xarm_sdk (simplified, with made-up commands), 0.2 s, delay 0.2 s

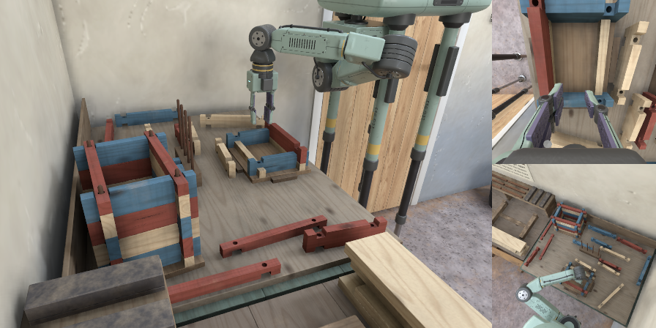R 537 86 945, 0 0 -100, 100 -1 0, 38. Base. Camera 963 1061 1340, -32 -82 -47, -93 35 1
arm.set_servo_cartesian([537.1, 85.7, 945.4, 179.8, -0.1, 89.6])
arm.set_gripper_position(267)
base.move(0.0, 0.0, 0.0)

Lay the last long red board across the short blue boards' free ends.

arm.set_servo_cartesian([621.1, 18.2, 949.9, 179.5, 0.0, 89.0])
base.move(-0.2, 0.0, 0.0)
